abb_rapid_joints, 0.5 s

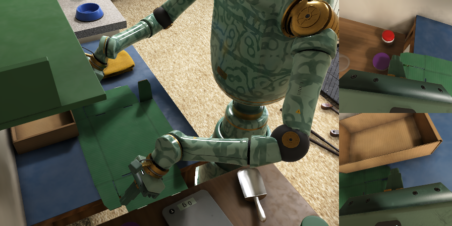R joints 32 30 -34 84 34 -64 -129, 610 -278 49, 69 -1 -72, -2 -100 0, 0. L joints 46 40 -61 84 36 -58 -111, 614 267 54, 70 0 -71, 1 -100 0, 0. Torso joints 410. Base. Camera 726 806 879, -31 -66 -68, -90 43 -1
T_ROB_R: MoveAbsJ [32.0,30.1,-34.4,84.0,34.2,-64.4,-129.2], vmax, fine, tool0;
T_ROB_R: g_MoveTo 0.0;
T_ROB_L: MoveAbsJ [46.3,39.6,-60.9,84.3,36.4,-57.9,-111.1], vmax, fine, tool0;
T_ROB_L: g_MoveTo 0.0;
Set_torso [409.6];
Set_base [0.0,0.0,0.0];

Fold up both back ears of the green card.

T_ROB_R: MoveAbsJ [34.8,26.9,-36.6,72.3,31.7,-54.9,-134.2], vmax, fine, tool0;
T_ROB_R: g_MoveTo 0.5;
T_ROB_L: MoveAbsJ [47.0,34.7,-62.5,72.8,33.3,-49.4,-115.1], vmax, fine, tool0;
Set_base [-0.1,0.0,0.0];
